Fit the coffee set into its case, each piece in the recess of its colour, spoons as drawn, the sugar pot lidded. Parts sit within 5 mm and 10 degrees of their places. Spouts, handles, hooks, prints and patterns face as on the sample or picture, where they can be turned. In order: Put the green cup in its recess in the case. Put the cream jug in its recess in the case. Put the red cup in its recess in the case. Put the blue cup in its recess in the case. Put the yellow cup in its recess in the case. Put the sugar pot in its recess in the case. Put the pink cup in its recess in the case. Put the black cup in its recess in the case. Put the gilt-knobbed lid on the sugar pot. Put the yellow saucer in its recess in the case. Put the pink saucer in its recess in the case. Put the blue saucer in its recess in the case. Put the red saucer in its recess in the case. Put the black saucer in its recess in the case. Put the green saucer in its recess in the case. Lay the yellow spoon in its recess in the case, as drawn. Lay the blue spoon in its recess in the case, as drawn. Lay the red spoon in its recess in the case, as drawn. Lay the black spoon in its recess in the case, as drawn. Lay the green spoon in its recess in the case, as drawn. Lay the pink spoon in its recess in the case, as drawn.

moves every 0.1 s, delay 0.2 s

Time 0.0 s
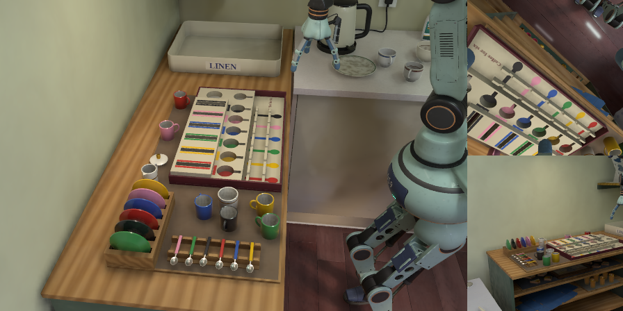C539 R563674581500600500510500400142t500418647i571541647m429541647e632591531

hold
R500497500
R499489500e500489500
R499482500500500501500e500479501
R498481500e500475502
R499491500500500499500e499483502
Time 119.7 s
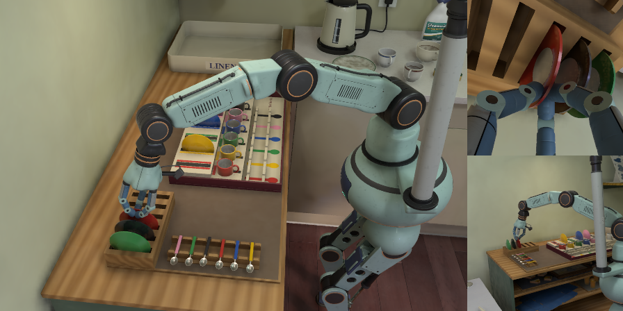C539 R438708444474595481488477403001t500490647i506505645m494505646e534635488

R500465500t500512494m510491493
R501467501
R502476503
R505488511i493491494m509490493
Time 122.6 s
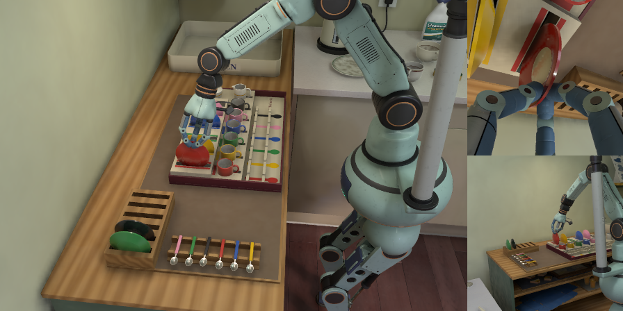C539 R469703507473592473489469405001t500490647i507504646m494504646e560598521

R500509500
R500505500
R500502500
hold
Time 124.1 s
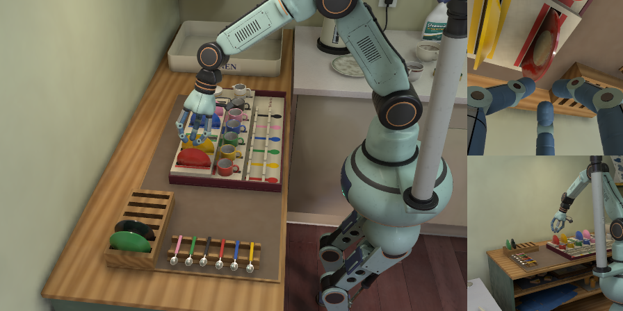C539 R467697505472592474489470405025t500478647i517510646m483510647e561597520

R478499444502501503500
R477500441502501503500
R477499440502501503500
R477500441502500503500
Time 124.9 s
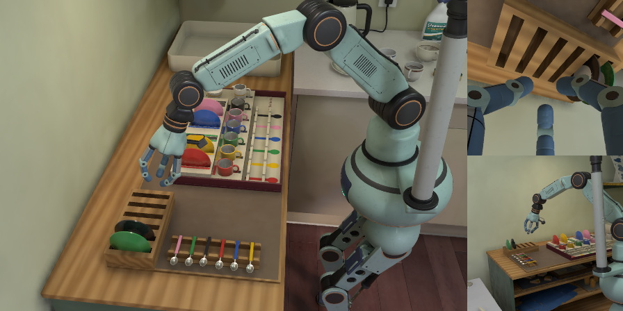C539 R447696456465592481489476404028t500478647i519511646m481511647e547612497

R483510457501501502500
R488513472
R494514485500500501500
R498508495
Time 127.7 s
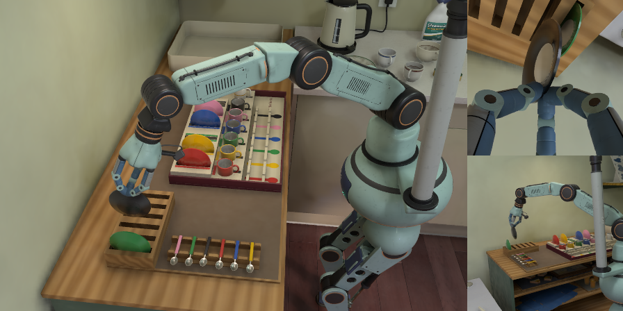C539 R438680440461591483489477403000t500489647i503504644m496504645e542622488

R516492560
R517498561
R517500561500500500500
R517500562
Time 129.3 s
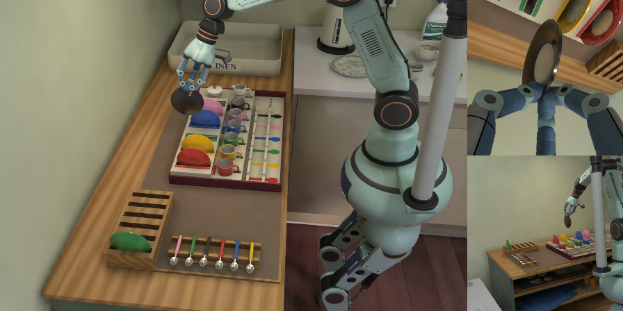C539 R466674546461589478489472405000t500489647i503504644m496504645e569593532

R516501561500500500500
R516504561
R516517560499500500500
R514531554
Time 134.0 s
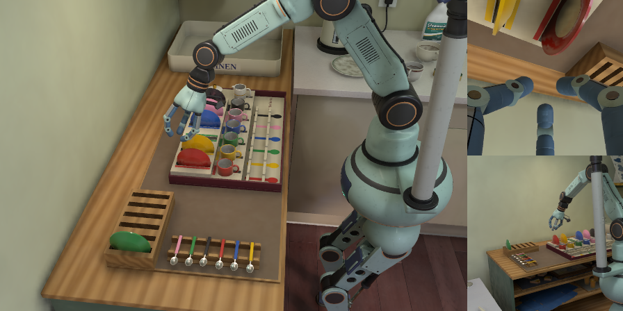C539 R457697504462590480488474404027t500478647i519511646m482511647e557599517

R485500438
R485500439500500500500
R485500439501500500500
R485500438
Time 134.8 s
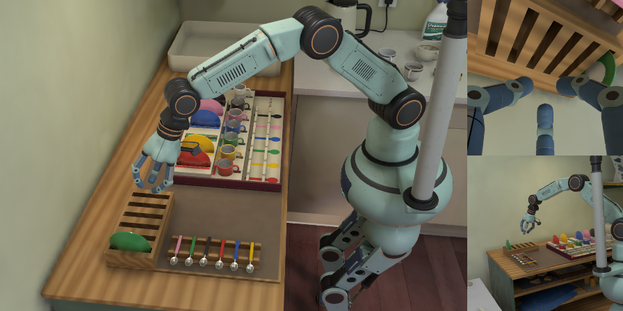C539 R444696450462591482488476404027t500478647i519511646m482511647e544617492

R489510454
R493513471
R496513486
R498508495
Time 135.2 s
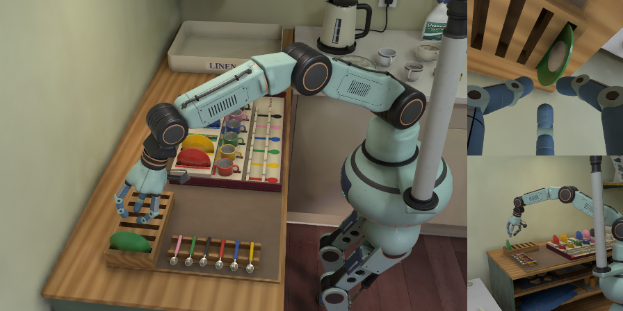C539 R439700428462591484488478403027t500478647i519511646m482511647e539633480

hold
hold
hold
R499501500
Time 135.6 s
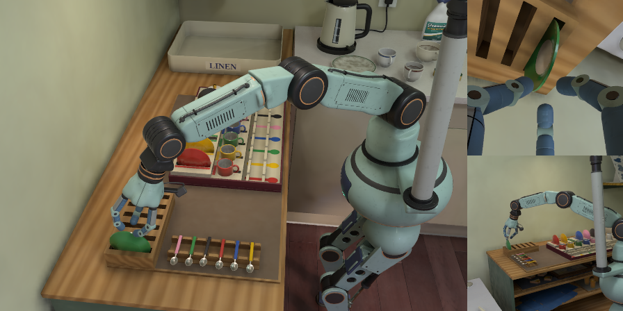C539 R439703426462591483488477403027t500478647i519511646m482511647e538635479

R498505500
R495512498
R493516497
R494515498
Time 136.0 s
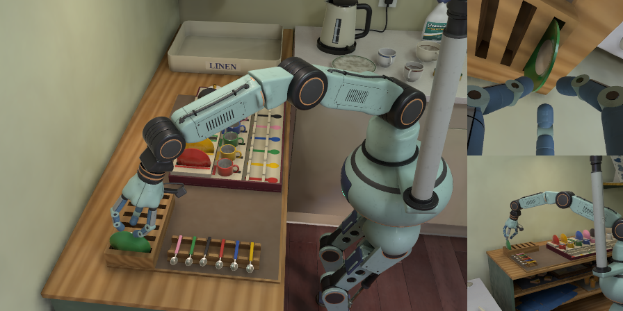C539 R438704426462591483488477403027t500478647i519511646m482511647e537638478

R496509499
R498504499
hold
hold
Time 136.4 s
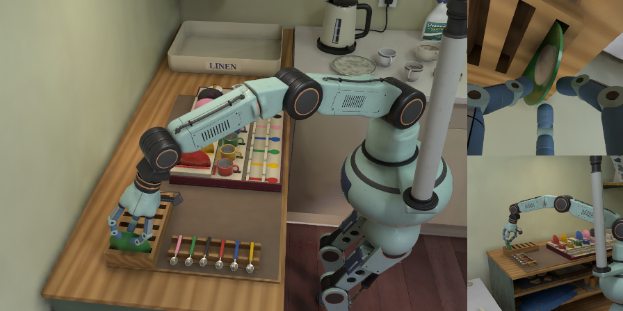C539 R436709425462591483488477403027t500478647i519511646m482511647e536643477

hold
Rt500505500i496498500m505497500
hold
Rt500505500i496498500m505497499
Rt500505500i496498500m505497499
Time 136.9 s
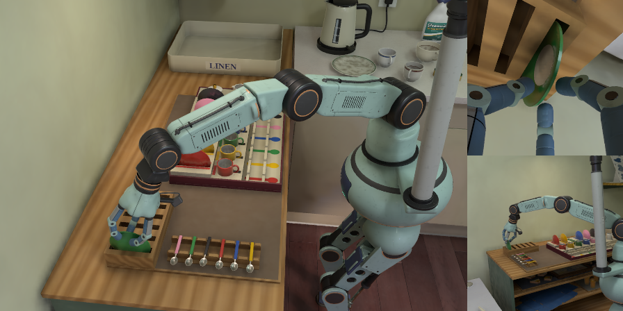C539 R436710425462591483488477403021t500481647i516510646m485509647e536643477

Rt500505500i496498500m505497500
Rt500505500i496498500
Rt500505500i496497500m504498500
Rt500505500i496497500m505497500
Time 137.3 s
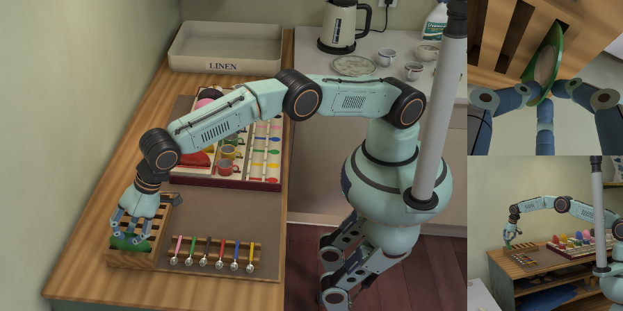C539 R436710425462591483488477403010t500487647i512507646m490506647e536643477

Rt500500499i496497500m501499500
Rt500503498i498498498m503498498
Rt500508496i493496495m508495494
Rt500513494i490494493m512492492
R500496500t500513494i489493493m511491492
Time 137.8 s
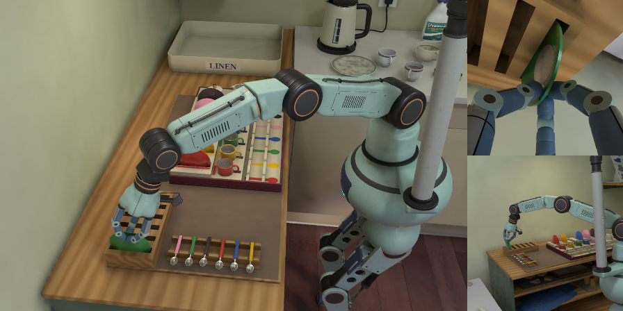C539 R436710425462591483488477403004t500488647i509505646m493505647e536643477

R500490500i490493494
R500478500i491492494
R500465500t500511494
R502457502
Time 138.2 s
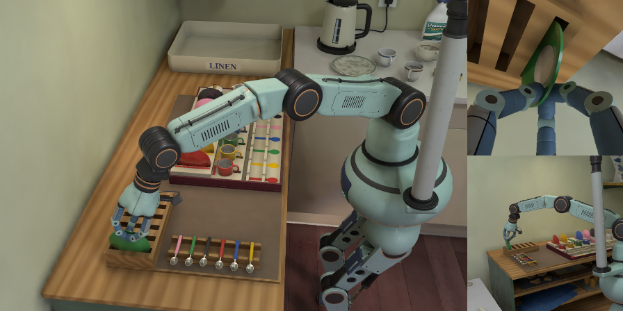C539 R436707425462591483488477403001t500490647i507505645m495505645e536642477

R505455504
R506457511m509490493
R506462522499500499500
R508473535
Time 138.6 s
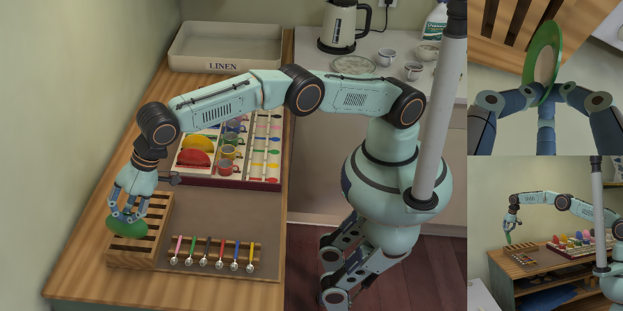C539 R437688426461591483489477403001t500490647i507505645m495505645e538636479

R513487546
R518495555499500500500
R520499559i492491494m508490493
R520500561
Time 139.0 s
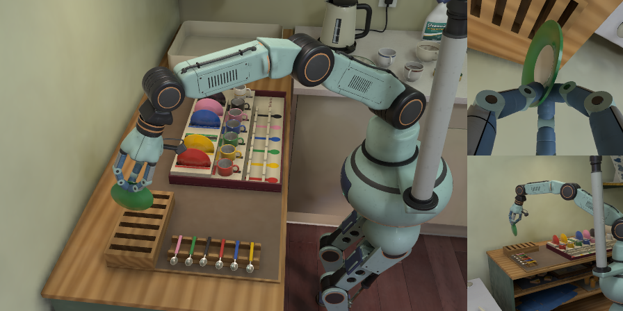C539 R441679442462591482488476404001t500490647i507505645m495505645e546615492

R520501562500499499500
R520501562
R521501563499500500500
R520500561
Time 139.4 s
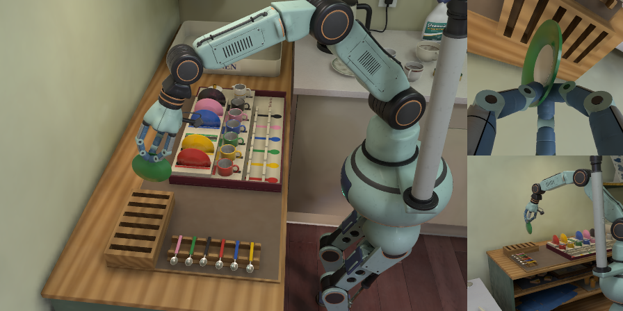C539 R449679469462590480489474404001t500490647i507505645m495504645e557601506

R520500562
R520500560500500499500t500512493i493491494m507490494
R520500562499500499500
R520500562
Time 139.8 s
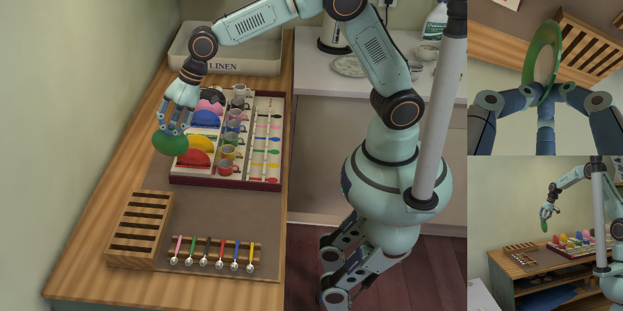C539 R458679496461590479489473404001t500490647i507505645m495504645e566593517

R519501561499500500500
R519504559
R517512554
R514523544500500499500t500513493i494492495
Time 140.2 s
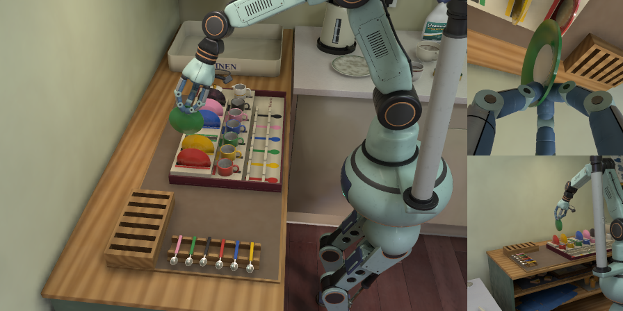C539 R467679523461589477489471405001t500489646i507504645m494504645e572591525

R509535528
R504539515
R501529505
R500516501m506490494
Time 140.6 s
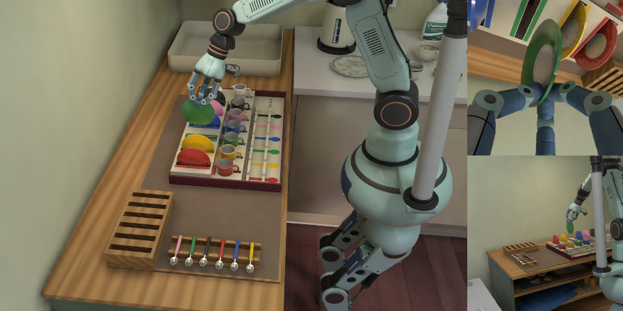C539 R472690540462589477489470405001t500489646i507504645m494504645e568593531

hold
hold
hold
hold
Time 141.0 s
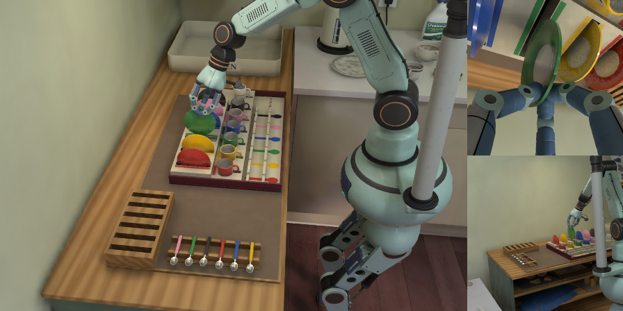C539 R472697541462589477489471405001t500489646i507504645m494504645e567594531

R500503500498500500500i495491496m505490495
R500507500497501500500
R501511501
R501514502
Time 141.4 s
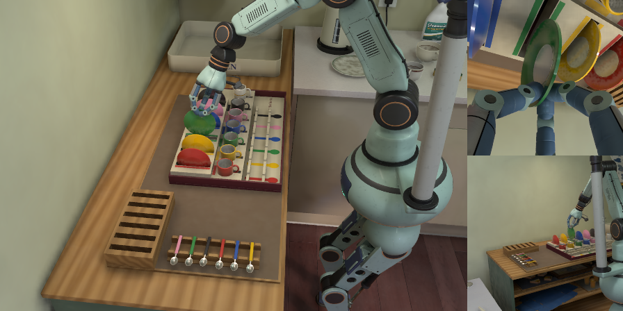C539 R472698540462589475488469406001t500489646i507504645m494504645e566595532

R500516503
R500516503
R500515502
R500513500
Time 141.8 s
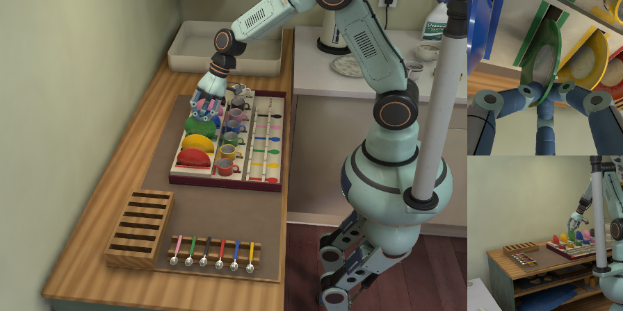C539 R472705541462589475488468406001t500489646i507504645m494504645e563597534

R500509499
R500505500
hold
hold
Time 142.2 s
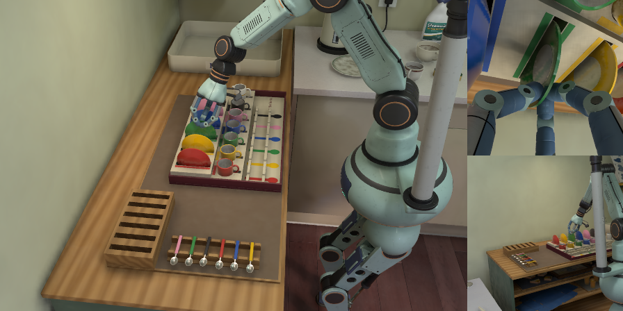C539 R472709541462589475488469406001t500489646i507504645m494504645e561599534

hold
R500501500t500507497i498495498m503495498
Rt500499500i499500500m501500500
R500496502t500498500i502501500m498501500
R501488503t500496500i504502500m496502500
R502476502499502500500t500493499i507503500m492504500
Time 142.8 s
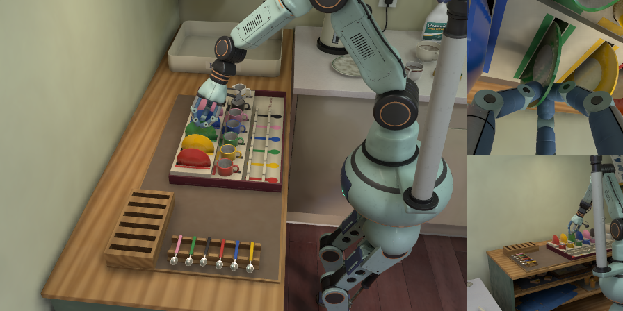C539 R472708542461589475488469406004t500487647i508505646m493505646e561598534

R505469498499504498500i507504501m492504501
R509475481498508495500
R513486462497513492500t500499501m496502501
R515495448497518490500m498501500
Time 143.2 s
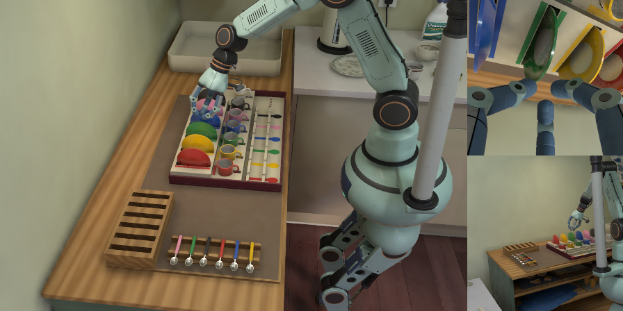C539 R475697539463590476480467408019t500481646i515509646m486509646e568594531

R516499441496520489500t500501500
R517500438496521489500i501500500
R518500438497522490500
R518500437498522490500
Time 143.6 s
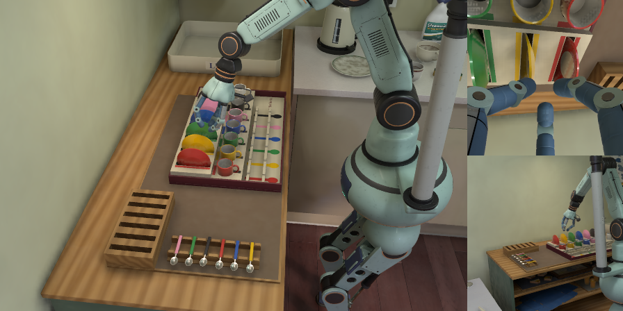C539 R481696518469593481455468417021t500481647i516509646m484510647e572590524

R517499438498522490500
R517500438498523490500
R518500438498523490500
R517500438499523491500
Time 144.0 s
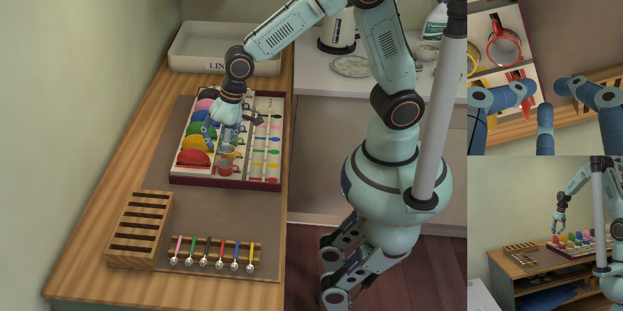C539 R490696488479597488423476441021t500481646i516509646m484510646e575589512

R517501438499523492500
R517506438500523492500
R517514437500524492500
R517530437501523492500
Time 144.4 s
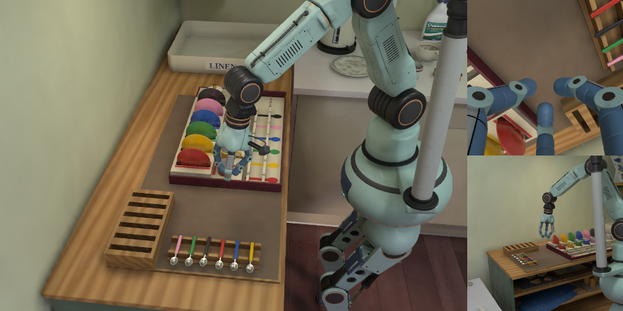C539 R498697461488599494405487470022t500481646i516509646m484510646e572592501

R517544441501522493500
R514550449501519495500
R511548459501516496500
R506534476500510497500
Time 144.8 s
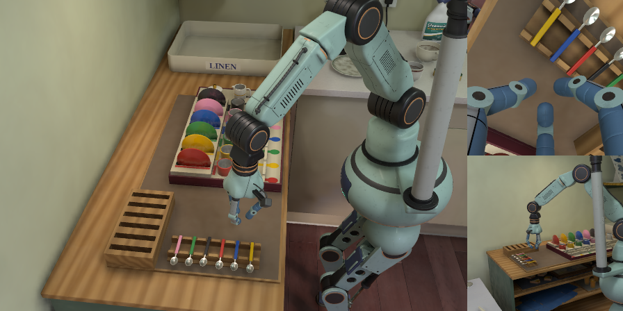C539 R506714435497600499400497502022t500481646i516509646m484510646e563603484

R503520490500504499500
R501508498
hold
hold
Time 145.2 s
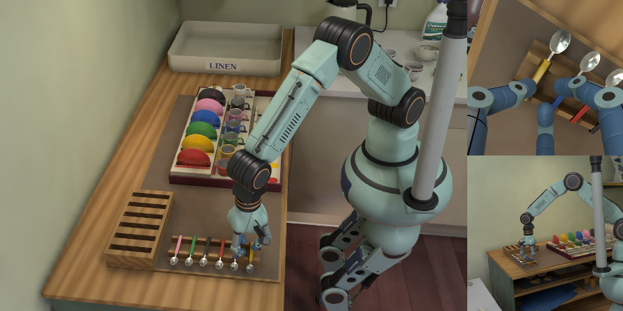C539 R508724429500600501401500511022t500481646i516509646m484510646e559610477

R499500500
Rt500495499i497498500m503498500
hold
Rt500494500i497498500
Rt500492501i497499500m503498500
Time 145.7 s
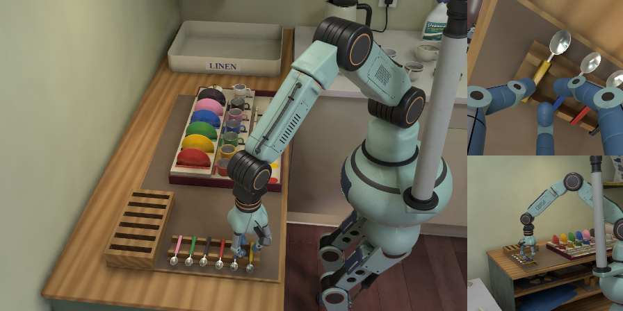C539 R508724429500600500401500511021t500478646i515508647m486509647e559610477

Ri496498500m503498500
Ri496498500m504498500
Ri496498499m504497499
Ri495497498m505497498
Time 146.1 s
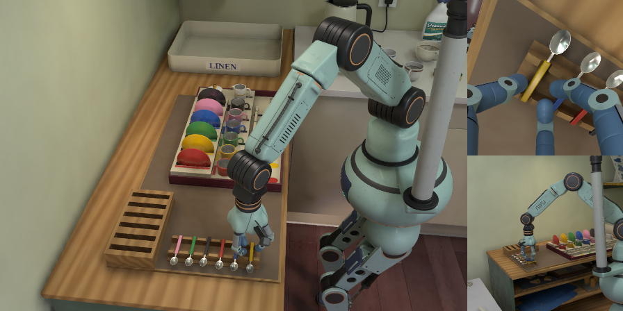C539 R508724429500600500401500511021t500470647i511506647m489507647e559610477

Ri495497498m505497498
Ri495497498m505497498
hold
Ri497499499m503499499
hold
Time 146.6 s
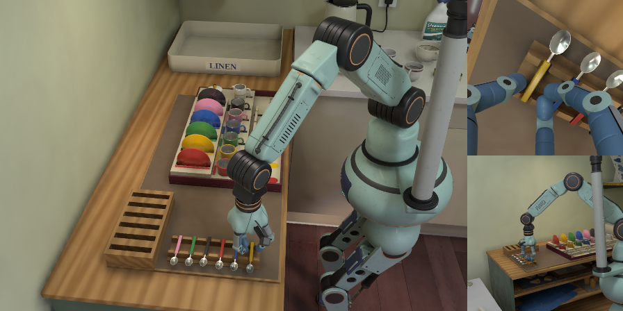C539 R508724429500600500401500511013t500470647i507503645m493503645e559610477

R500501500t500505500i498500501m502500501
R501505500
R502509501500501499500t500505500i497499501m503499501
R502510500t500505500
R501509500t500505500
Rt500505500
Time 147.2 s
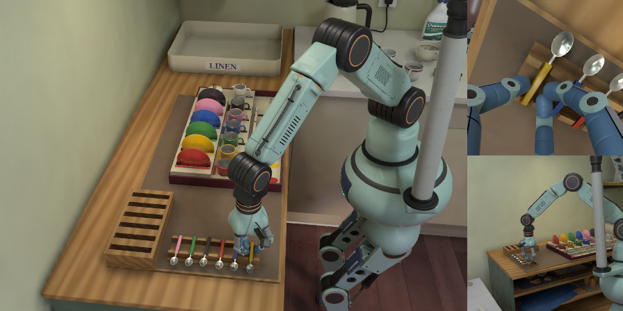C539 R508727429501600500401501511010t500475647i507503648m493503648e558611476

Rt500505500
Rt500501500i497499499
Rt500503498i492497496m508497496
Rt500506497i488494493m512494493
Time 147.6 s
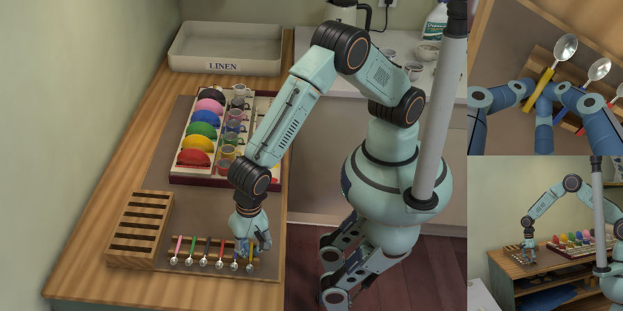C539 R508728429501600500401501511006t500481647i506502648m493503648e558612476

Rt500508497i487494492m514494492
R500498500t500505498i489495494m511495494
R500493500
R500487501t500505498
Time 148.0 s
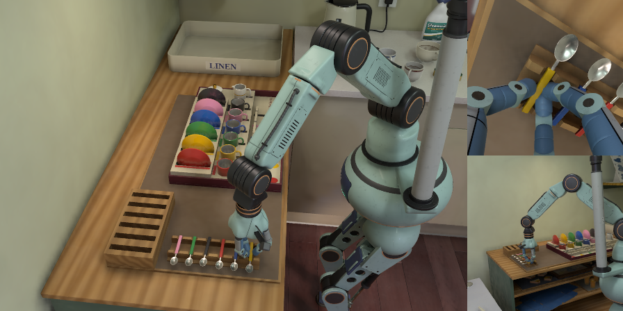C539 R508728429501600500401501511004t500482646i505502647m494502648e558611476

R500482504499498500500
R501480510499495500500
R503487524500488500500
R504495538501480500500
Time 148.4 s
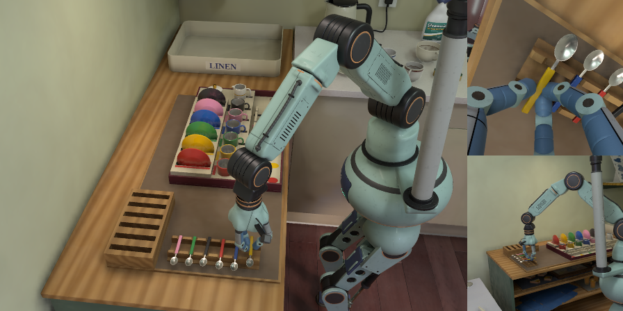C539 R509721431500600499400500508004t500481646i505502648m494502648e560607479

R505499550500474500500
R506500559500470500500t500506497i488495493m512495493
R507500562501468500500t500507497i487494492m513494492
R507500561501468500500t500508496i486493491m515493491
